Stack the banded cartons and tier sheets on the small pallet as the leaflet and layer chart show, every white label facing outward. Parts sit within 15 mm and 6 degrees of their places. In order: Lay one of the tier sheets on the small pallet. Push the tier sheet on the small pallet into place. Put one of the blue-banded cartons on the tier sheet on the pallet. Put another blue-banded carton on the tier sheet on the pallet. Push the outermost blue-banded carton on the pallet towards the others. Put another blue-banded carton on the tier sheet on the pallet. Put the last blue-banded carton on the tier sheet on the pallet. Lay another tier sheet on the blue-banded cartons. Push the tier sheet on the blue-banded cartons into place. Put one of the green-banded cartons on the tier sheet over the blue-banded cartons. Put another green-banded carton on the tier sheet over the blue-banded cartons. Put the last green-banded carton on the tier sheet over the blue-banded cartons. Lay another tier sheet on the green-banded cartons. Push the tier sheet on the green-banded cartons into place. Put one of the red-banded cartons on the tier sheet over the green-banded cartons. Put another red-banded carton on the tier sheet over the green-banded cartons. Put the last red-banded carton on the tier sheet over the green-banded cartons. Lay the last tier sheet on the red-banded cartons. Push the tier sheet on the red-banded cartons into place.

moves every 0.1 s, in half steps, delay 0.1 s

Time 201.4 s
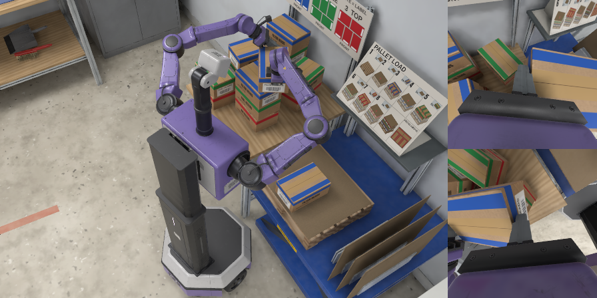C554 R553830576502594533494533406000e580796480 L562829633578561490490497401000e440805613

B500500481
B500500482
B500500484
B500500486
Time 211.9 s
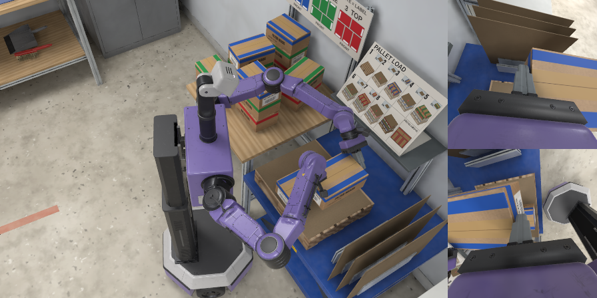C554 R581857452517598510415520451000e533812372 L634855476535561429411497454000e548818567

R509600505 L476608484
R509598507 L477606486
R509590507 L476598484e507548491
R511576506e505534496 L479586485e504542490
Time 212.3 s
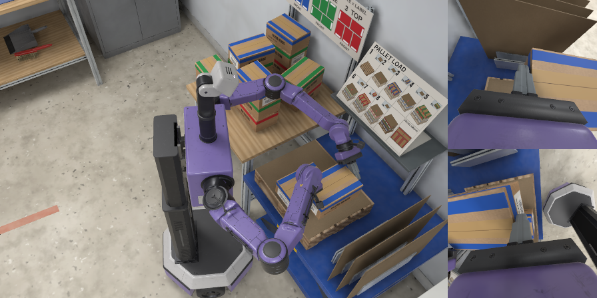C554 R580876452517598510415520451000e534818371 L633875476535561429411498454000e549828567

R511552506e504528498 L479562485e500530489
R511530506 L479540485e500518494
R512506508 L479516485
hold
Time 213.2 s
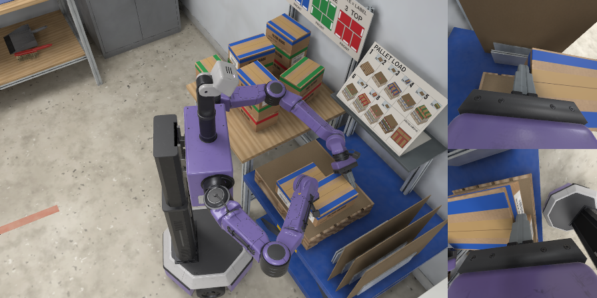C554 R580888452516598510415519451000e535822371 L633887476535561429411498454000e550833566

R518508506 L483516481
R518536506 L485544480
R519560505504502490500 L485568480497504503500
R518578506 L483588481
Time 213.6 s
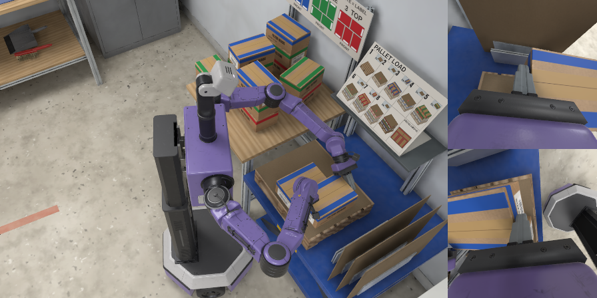C554 R580895452517598510415519451000e536825371 L634894475535561429411498454000e550838564

R516582506 L482594484
R511572511 L479582487
R510556513 L476568490
R509538516 L475548491
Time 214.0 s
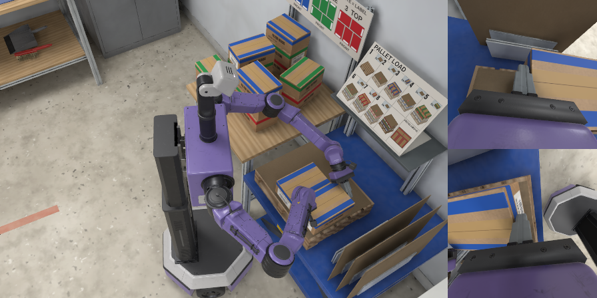C554 R581911452517598510415520451000e539830373 L633909475534561429411497455000e548849560

R510526518 L477538492
R512518514 L479528491
R512512512 L480522489
R514504512 L479514487
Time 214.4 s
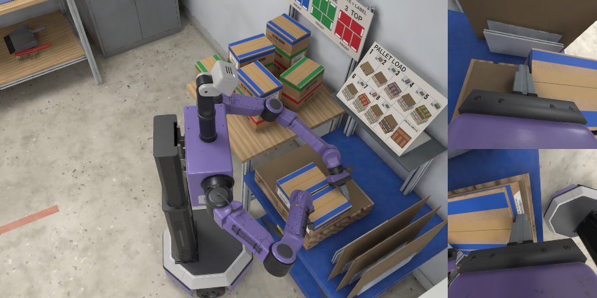C554 R580917453517598510415520451000e540832375 L633916477535561429411497454000e547853559

R515500509 L480508482
R514502507 L479504481
hold
hold
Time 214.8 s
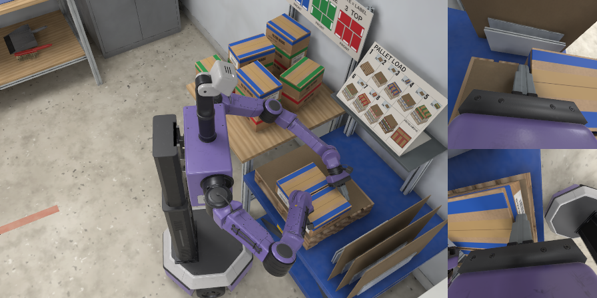C554 R580917453519598511415522451000e540833375 L633917477535561429411497454000e547854558

R503500503 L490504487
R495500498 L499502492
R491492495 L502494495
R489478494 L503480497
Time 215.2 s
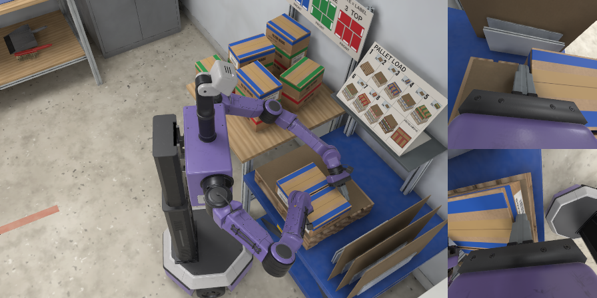C554 R579917453520597512416523451000e539833374 L633917477533561428411496455000e547854557

R491452493 L506454498
R491428493 L507428501
R492402497 L507402506
R494384496 L507384506e511420537
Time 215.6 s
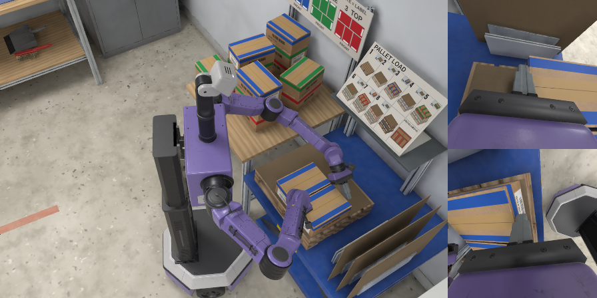C554 R578907452521597512416524452000e536829371 L634907477533561428411496455000e548849560

R496370500 L504370505
R496364502 L502364504
R498366505498498501500 L497364508501498502500
R496374510497496499500 L492372518503496501500
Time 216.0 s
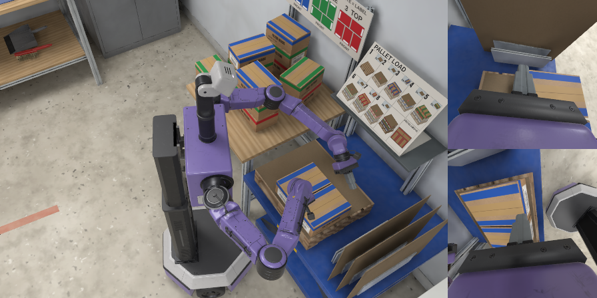C554 R577886452522597512416525452000e532822369 L635885477534561428411496455000e550834566

R494394522497490497500 L483394542503492503500
R491418536496484495500 L474420567504488505500
R489446552495478493500e533476532 L462448596505482507500
R488466564492474490500e543478541 L453468617506478508500
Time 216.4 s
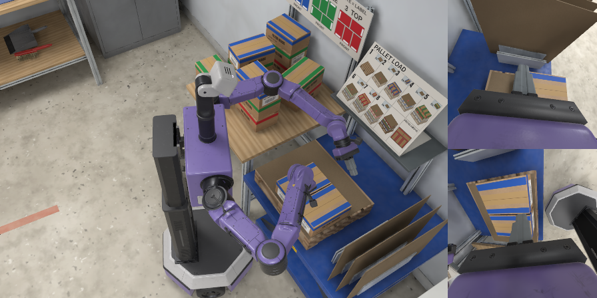C554 R576870457523597512421526445000e534816372 L631870487537563432414495449000e546821576

R488478570493472488500e546480548 L445480629506474510500
R487484573493470488500e544472553 L442484632506474510500
R488486574495470487500e542474554 L438486632508474510500
R488484576494468485500 L438486632508474510500
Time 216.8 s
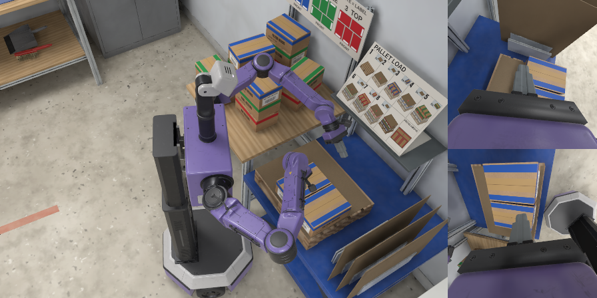C554 R575867467527596511431527433000e540813378 L623867506543567439422494438000e538813589

R490484580496468484500 L435486631507472512500
R490484580496468484500 L435486631505472513500e404466570
R491484582498468486500 L431488631505472513500
R493484583498468486500 L430486629505472513500
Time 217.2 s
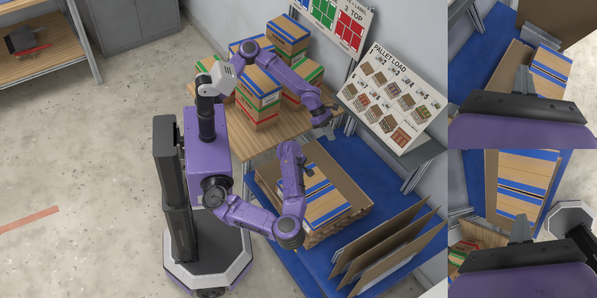C554 R573865480533593514447530421000e547809388 L613864527548571449433492426000e523806603

R495482587498466486500 L428486630505470513500
R496484588498466484500 L428484628505470513500
R495484591499466483500 L426486628504470516500
R494484594502466484500 L425486627504470516500
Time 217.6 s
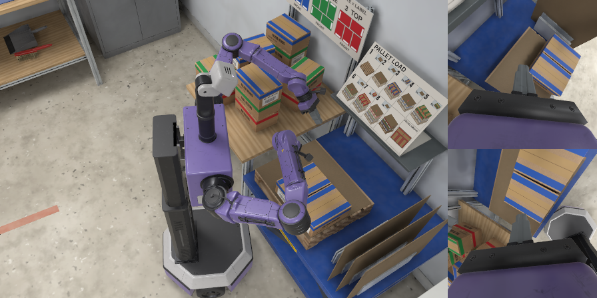C554 R572862497538590520468533411000e553805402 L599861552551576460449489414000e500807616

R495482597502464484500 L424486625502470516500
R497482601502464484500 L423484623502470514500
R498482605503462481500 L423484623500468515500
R497482607504462483500 L422486626501466517500
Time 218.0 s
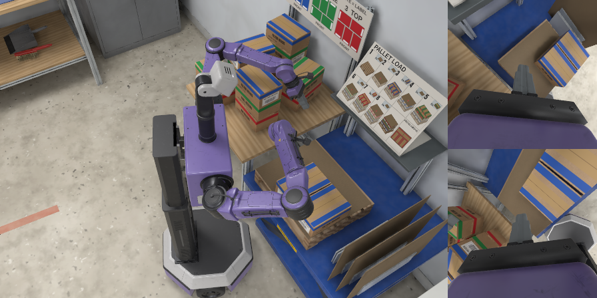C554 R572859511541587527487535407000e556803411 L588859570551580468464487408000e486817621

R499482611506462482500 L422486626501466517500e436616498
R499482613506460482500 L420486626501466517500
R501480617506460482500 L419486627499464518500
R498480620508460482500 L417484628499464518500
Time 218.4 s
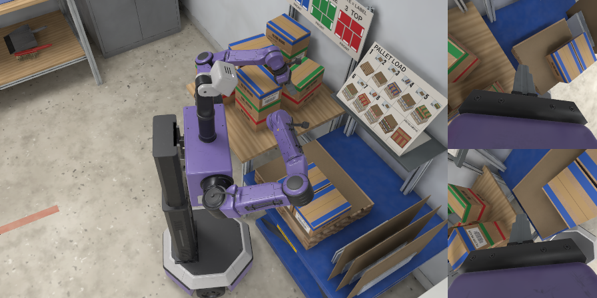C554 R572856532542582540515537408000e558804427 L574856592550584478485483402000e471842622

R497480627508458484500 L415482629496462517500
R498480631510458483500 L414482627496462517500
R500480634511456485500 L415482624494462518500
R498480635513458484500 L416482620494464518500
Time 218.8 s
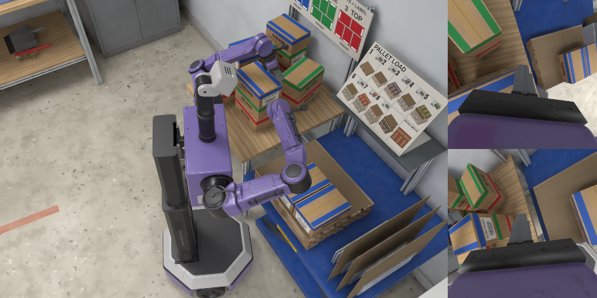C554 R571853553538576553539538416000e558807441 L560852613546588486508480402000e464849619

R497480629511460485500 L421484611494466516500
R498482614512464486500 L429486599495470513500
R499486587509472490500 L446488574496476510500
R500490558508480494500 L462492550497484508500
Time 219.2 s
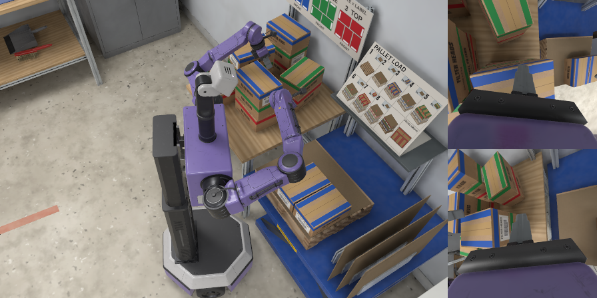C554 R571850573531570564559538429000e555812454 L548850630542590490527477406000e459849618

R502494532 L481494527
hold
R501498502 L498498505501498502500
R500498500 L498500501
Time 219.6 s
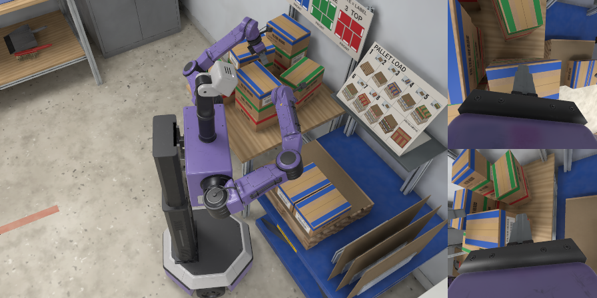C554 R571850577529569567563539433000e555814457 L546849633541591491530477408000e459848618

hold
hold
L498500501 B500500505
B500500519
R498500501 B500500538
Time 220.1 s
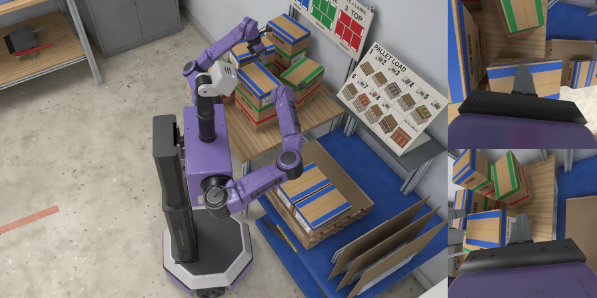C554 R570849579528568568564540434000e555814458 L544849635540591492533478408000e456848618

R495500504 L494500502 B500500551
B500500553
B500500543
L501498497 B500500525
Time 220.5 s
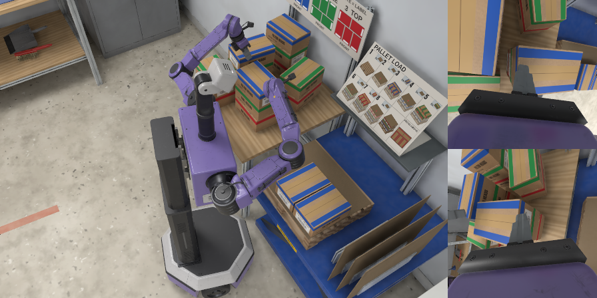C554 R555850593518568571572539443000e558814471 L521850645541591497545477414000e438848615

L505498496
R507500495 L507498495
R503500497
hold
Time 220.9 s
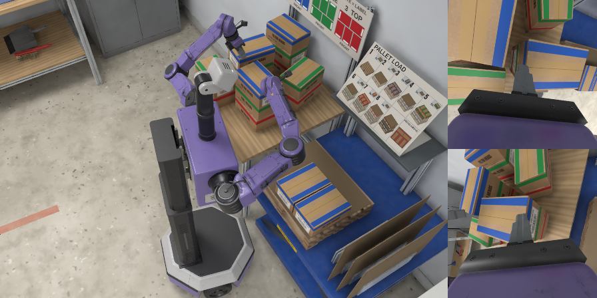C554 R554850594517568571573539444000e559814472 L520849645541591498546477414000e436848614

hold
hold
hold
R502510499 L502510499
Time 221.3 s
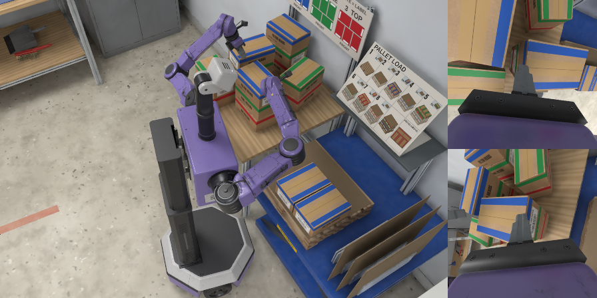C554 R554850594517568571573539444000e559814472 L520849645541591498546477414000e437848615

R504524498 L504522498
R503548497 L506546498
R504566498500502500500 L507566497500502500500
R500574500 L508574494
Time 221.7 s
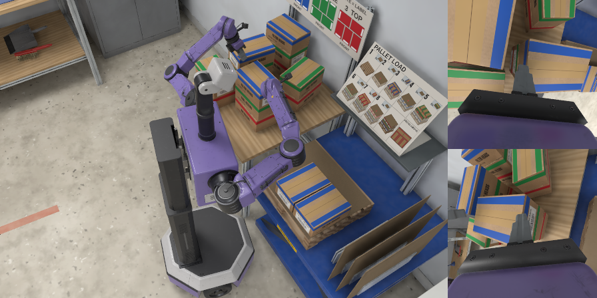C554 R555856593518568571573539444000e560817472 L521856644541591498546477414000e436851613

R498568505 L508568492
R496548506 L505548491
R495530509 L505528491
R490512513 L507512486
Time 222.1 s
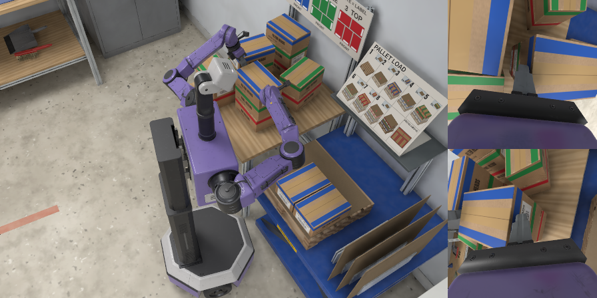C554 R554865595518568571572540443000e559821473 L522865643541591498545477414000e434856611

R486504519 L512504482
R488500518 L510502483
hold
hold
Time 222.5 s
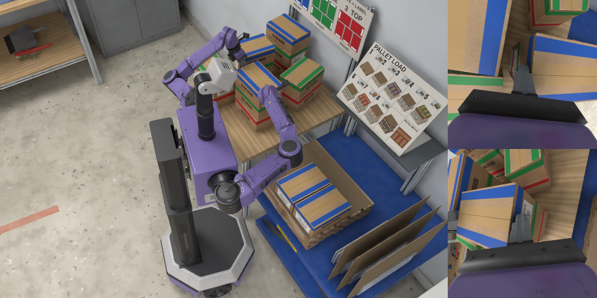C554 R553866596519569570572538442000e558821475 L522865643541591500547479414000e434856611

hold
R490490513 L508492484
R490478513 L510478483
R490452513 L510454483
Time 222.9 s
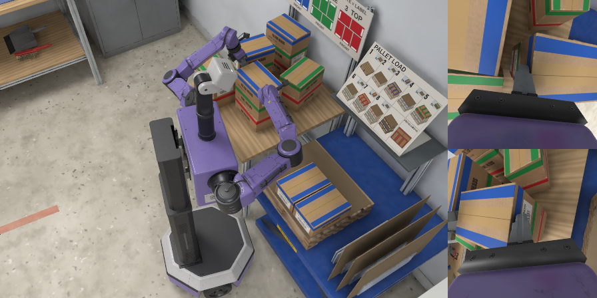C554 R554866596520570569572537441000e558821475 L522865643540592500547480414000e434855611

R489424509 L509426481
R493406494 L515410468
R503410477 L525412451
R526436454506498500500 L548438428
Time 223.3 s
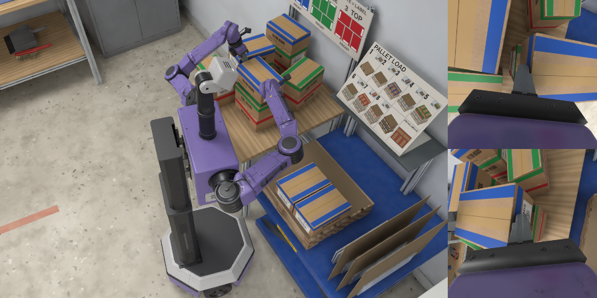C554 R555855595520570568572537441000e558815473 L524855642539592500547480414000e437850614

R547466437504500498500 L571466410
R566490418502502499500 L587492392
R572504407502502499500 L593506381496506495500
R573510400502500499500 L595512374
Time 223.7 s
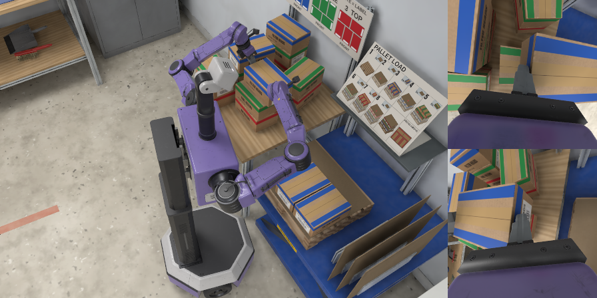C554 R567853581523572566570535438000e565813461 L536853629539592500547480414000e443845618

R575514399502500499500 L594514372
R576514401502500499500 L594514372
R494496500500500500510 L494496500500500500500
R463488535503498501505
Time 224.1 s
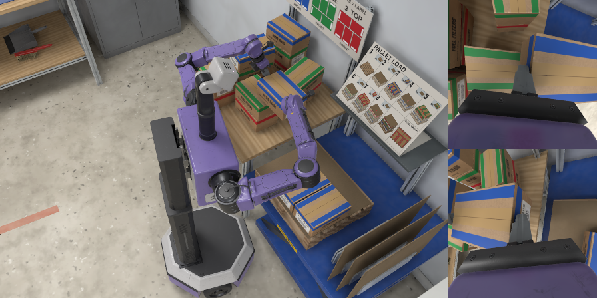C554 R581857565525573564569532435000e570815446 L550857613538592500546481413000e451837622

hold
R470486526
hold
hold
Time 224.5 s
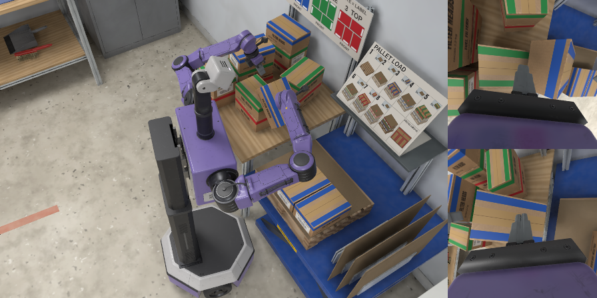C554 R573855573525572565570533437000e568814453 L542855620540592500547480414000e447843620

hold
hold
hold
L500498500
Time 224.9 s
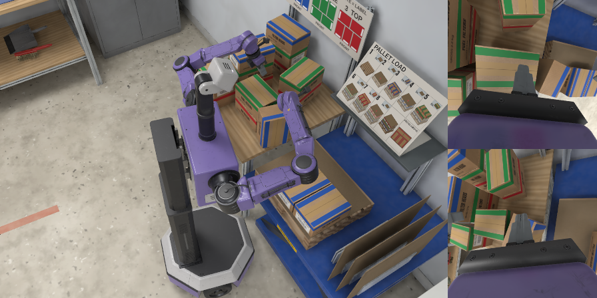C554 R574855572524572565570533437000e568814452 L543855620540592500546480414000e447843620

R502496490 L506494493
R503490481498500501500 L511490491
R500484459496498502500 L521488487499500498500
R500484433494496502500 L533490480496500495500
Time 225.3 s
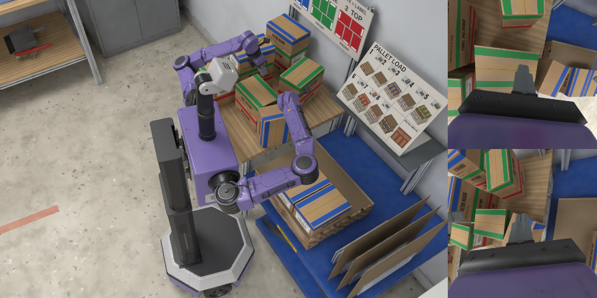C554 R574853570524572565570533437000e568813450 L545854619540592500546480414000e448841621

R502488400492496506500 L550496468493502494500
R504496375490494506500 L564504456491502495500
R504500360489494509500 L571508453493502494500
R505502355488492507500 L573512452492502492500
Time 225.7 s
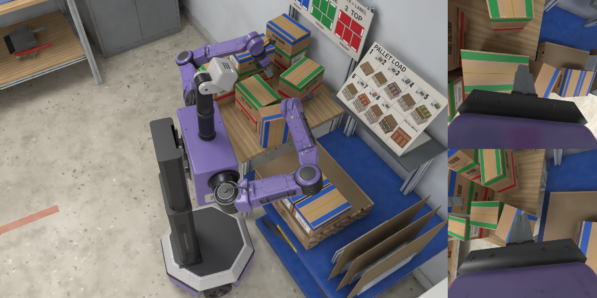C554 R574852551520576562571532437000e570812433 L554854613542591496545475414000e453834622

R502502354486492508500 L574512454492502490500
R502504354486492508500 L575514451490502491500
R501504352486492508500 L575514451490502491500
R503504351486492508500 L575514451491502493500
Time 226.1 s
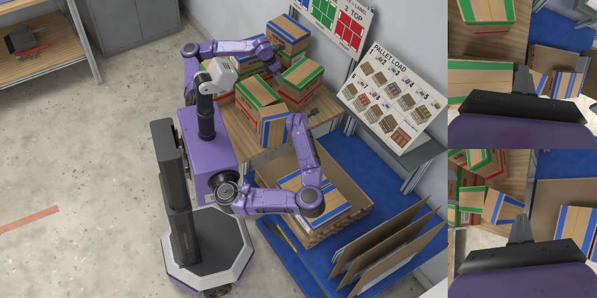C554 R575852527514581557572531438000e567812412 L566856605545589491543470415000e460822623

R503504351486492508500 L575514451491502493500e557448496
R501504352485492506500 L575512451490502491500e562458494
R501504352485490506500 L575514451492502490500
R501504352483490507500 L575514451492502490500
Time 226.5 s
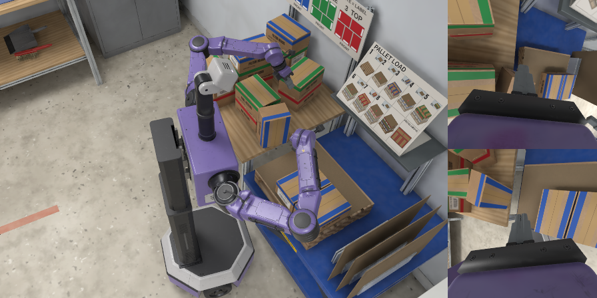C554 R575853503509585552574529439000e558815391 L579858597548586486541464416000e470814622

R501504352483490507500 L577514451492502490500
R502504354485492506500 L575514451490502491500
R502504365485492506500 L570512456491502493500
R502502380487494505500 L561510459493502494500
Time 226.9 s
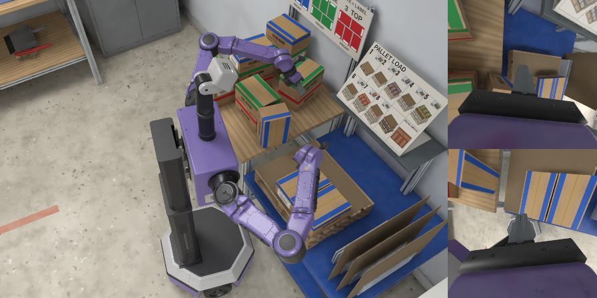C554 R576853479505589546576526441000e545819376 L591861589552584482539458418000e482809620

R499502409489494505500 L548508469495502493500
R500502437 L533506480
R499502466
L507502497
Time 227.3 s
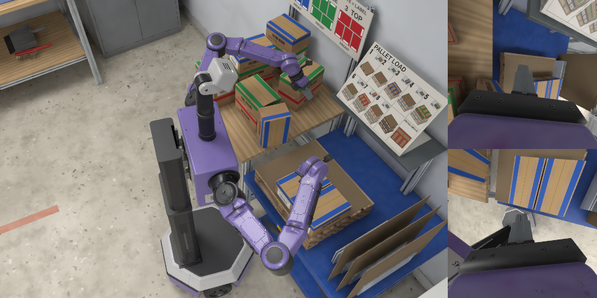C554 R576854466502591542577525442000e537822370 L598862585553582480537455418000e488808618

hold
R500500500
hold
hold
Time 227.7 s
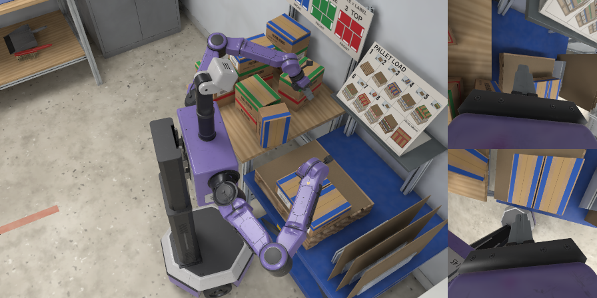C554 R576854466502591541577525441000e537822370 L598862585554582479537455419000e488808618

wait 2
B500500506
B499500516
B498500530
L497498503 B497500542
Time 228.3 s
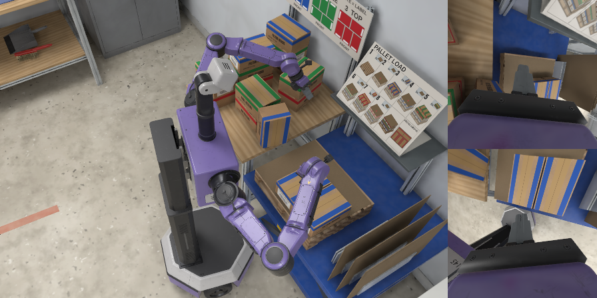C554 R576854467501591541578525443000e539822371 L596862587554582480538455419000e486808618

R499498503 B496500553
B496500562
R499500503500498500500 L496500502 B495500569
B495500576
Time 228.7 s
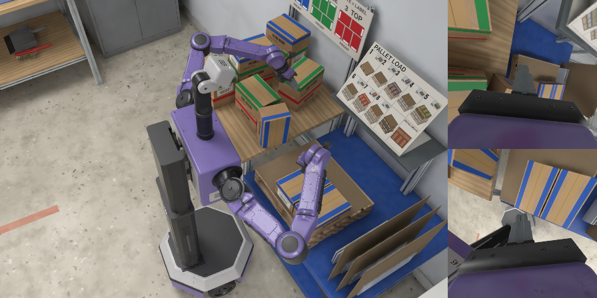C554 R576854485494591541586525456000e558822387 L576862607557582490551455426000e458808619

L496500502500498500500 B494500580
B494500583
B494500583
B494500582
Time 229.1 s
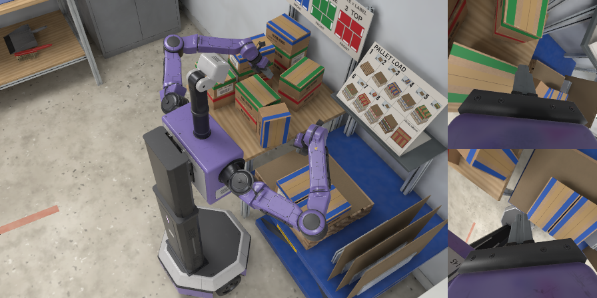C554 R572854506486591539593525475000e572822403 L549862625558582501565455438000e434808614

B495500579
B495500574
B495500567
L502500499 B496500557
